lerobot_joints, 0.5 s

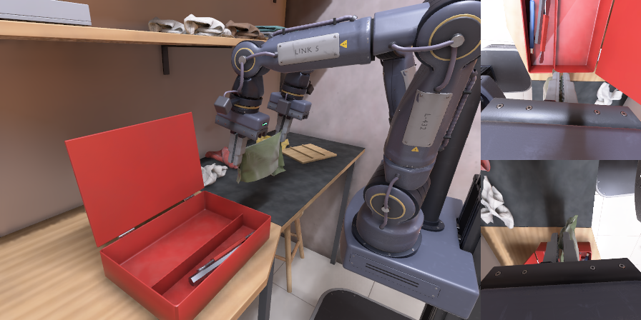R joints -58 37 -7 79 -15 72 149, 385 133 233, 17 6 -98, -98 5 -17, 7. L joints -7 -2 -17 99 -19 70 81, 391 359 234, 17 0 -99, 98 -3 17, 5. Torso joints 440. Base. Camera 57 845 471, 51 -77 -38, -83 -56 2
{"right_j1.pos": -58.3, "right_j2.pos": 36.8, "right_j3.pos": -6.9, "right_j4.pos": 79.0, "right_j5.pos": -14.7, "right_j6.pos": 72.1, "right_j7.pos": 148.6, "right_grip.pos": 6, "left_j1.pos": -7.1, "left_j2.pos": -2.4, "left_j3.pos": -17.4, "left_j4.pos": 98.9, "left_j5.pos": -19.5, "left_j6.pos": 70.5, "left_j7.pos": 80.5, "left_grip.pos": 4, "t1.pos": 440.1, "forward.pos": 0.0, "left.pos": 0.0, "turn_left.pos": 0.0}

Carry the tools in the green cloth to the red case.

{"right_j1.pos": -52.7, "right_j2.pos": 25.2, "right_j3.pos": -10.7, "right_j4.pos": 92.7, "right_j5.pos": -17.3, "right_j6.pos": 71.1, "right_j7.pos": 141.5, "right_grip.pos": 7, "left_j1.pos": -15.7, "left_j2.pos": 1.8, "left_j3.pos": -7.3, "left_j4.pos": 103.8, "left_j5.pos": -21.8, "left_j6.pos": 69.5, "left_j7.pos": 100.2, "left_grip.pos": 1, "t1.pos": 440.1, "forward.pos": 0.0, "left.pos": -0.2, "turn_left.pos": 0.0}
